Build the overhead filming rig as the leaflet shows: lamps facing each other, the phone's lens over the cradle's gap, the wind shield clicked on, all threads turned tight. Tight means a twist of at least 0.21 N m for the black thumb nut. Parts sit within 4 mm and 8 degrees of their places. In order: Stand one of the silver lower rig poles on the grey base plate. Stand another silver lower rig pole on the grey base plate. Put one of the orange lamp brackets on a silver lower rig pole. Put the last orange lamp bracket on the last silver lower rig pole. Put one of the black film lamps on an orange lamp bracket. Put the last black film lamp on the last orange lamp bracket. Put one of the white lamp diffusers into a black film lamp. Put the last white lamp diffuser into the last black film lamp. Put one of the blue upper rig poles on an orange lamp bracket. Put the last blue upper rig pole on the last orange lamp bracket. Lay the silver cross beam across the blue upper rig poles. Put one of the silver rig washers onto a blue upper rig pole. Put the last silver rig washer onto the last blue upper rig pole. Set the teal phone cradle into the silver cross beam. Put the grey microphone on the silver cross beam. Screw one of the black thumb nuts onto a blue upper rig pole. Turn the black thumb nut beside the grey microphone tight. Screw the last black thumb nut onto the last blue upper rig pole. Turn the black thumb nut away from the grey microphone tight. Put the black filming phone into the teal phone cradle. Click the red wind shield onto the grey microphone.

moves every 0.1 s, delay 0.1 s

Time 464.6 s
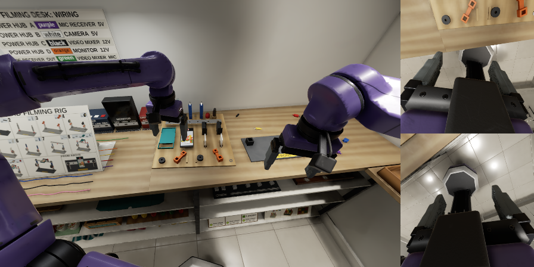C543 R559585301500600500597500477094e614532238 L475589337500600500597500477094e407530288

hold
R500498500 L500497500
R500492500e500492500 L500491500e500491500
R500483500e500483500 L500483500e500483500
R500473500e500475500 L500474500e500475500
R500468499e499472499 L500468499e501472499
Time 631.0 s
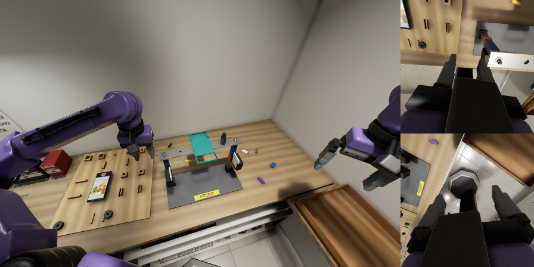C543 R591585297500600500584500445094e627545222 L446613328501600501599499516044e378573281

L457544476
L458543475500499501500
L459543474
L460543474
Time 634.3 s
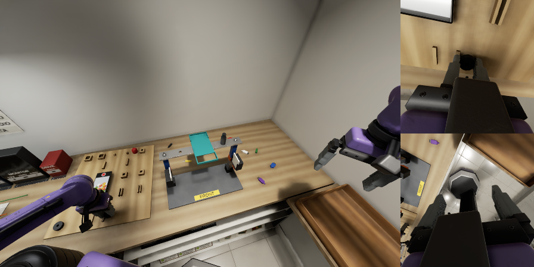C543 R591586297500600500584500445094e627545222 L405663300500600500598500519029e372582227

L529457522500497500500
L536456527500497500500
L539456529500496500500
L540456529500496500500
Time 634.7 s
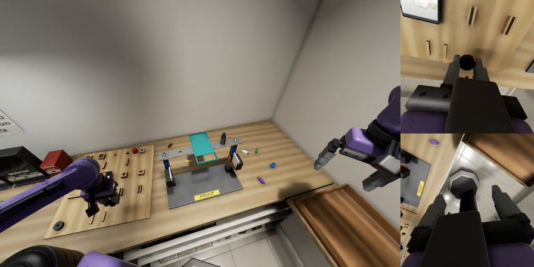C543 R591586297500600500584500445094e627545222 L416648309500600500597500522029e369581239

L541455528500496500500
L541455527500496500500
L541455527500496500500
L541456526500496500500
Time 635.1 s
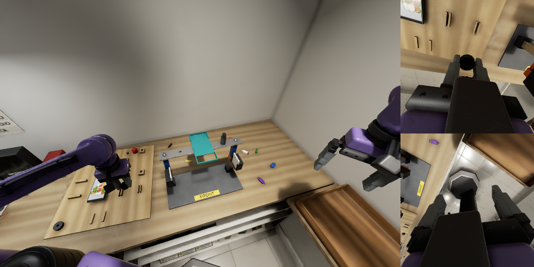C543 R591586297500600500584500445094e627545222 L430632318500600500596500527029e370578259

L541456526500496500500
L542456525500496499500
L542455524500496499500
L543455523500496500500
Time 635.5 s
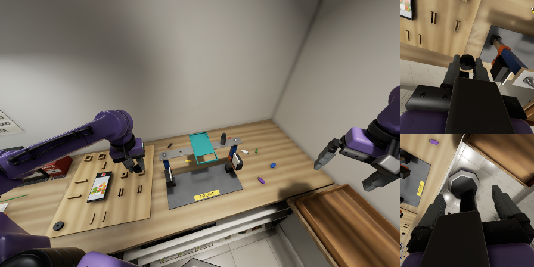C543 R591586297500600500584500445094e627545222 L444616327500600500595500532029e377574279

L544457523500496500500
L547463524500496500500
L551471524501496500500
L555480524501495500500e546482541
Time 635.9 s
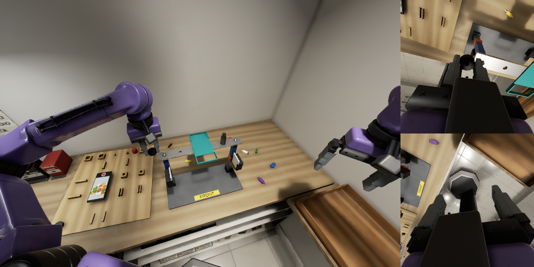C543 R591586297500600500584500445094e627545222 L461603335499600499593501537029e390566296

L558486524501495499500
L560490524501495499500
L561491523501495499500e553487529
L561491522501495499500e557489526
